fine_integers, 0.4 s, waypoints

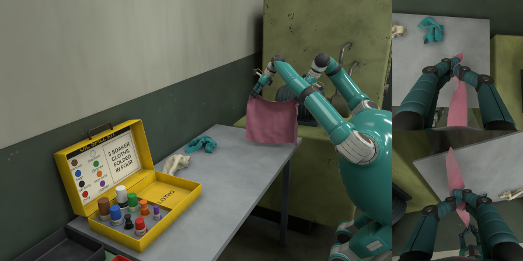R 397 -128 1162, 42 -1 -91, 16 98 7, 0, tips 0 1 143, 12 -2 145, -12 5 147. L 649 -127 1166, 55 -1 -83, 0 -100 1, 0, tips 0 -2 142, 12 -3 148, -12 -4 148. Base. Camera -3 1491 1643, 51 -78 -37, -85 -53 -6
39671,-12812,116185,2386,26992,424,0,0,138,14276,1152,-207,14455,-1151,505,14703,64900,-12737,116606,30024,-6,9022,0,0,-152,14237,1152,-328,14822,-1151,-417,14766,0,0,0

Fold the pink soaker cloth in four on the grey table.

39683,-12835,116227,2232,26994,424,0,0,2792,12275,1152,-2288,13172,-1151,-1966,13140,64836,-12701,116660,30060,220,9000,0,0,-2705,12366,1152,2546,13036,-1152,2295,13041,87,3,0
